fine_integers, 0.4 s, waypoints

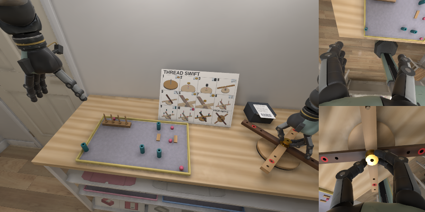R 581 -501 103, -2 -1 -100, -72 -69 2, 22, tips 0 -19 145, 23 14 145, 0 20 146, -23 77 145. L 470 366 355, 0 0 -100, 0 -100 0, 126, tips 0 76 145, 23 -74 147, 0 -74 147, -23 -74 147. Base. Camera 140 10 614, 77 9 -64, 11 -99 0
58073,-50128,10262,28760,-12280,-167,2176,0,-1946,14454,2303,1389,14490,0,1999,14623,-2303,7740,14499,47017,36616,35496,31415,2,-31,12610,0,7571,14488,2303,-7407,14654,0,-7407,14654,-2303,-7407,14654,0,0,0

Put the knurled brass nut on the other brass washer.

58470,-50082,10262,21289,-22949,-398,675,0,-993,14109,2303,965,14346,0,1030,14343,-2303,7733,14500,46967,36594,35586,31417,6,-18,12610,0,7571,14488,2303,-7407,14654,0,-7407,14654,-2303,-7407,14654,-1,27,-2
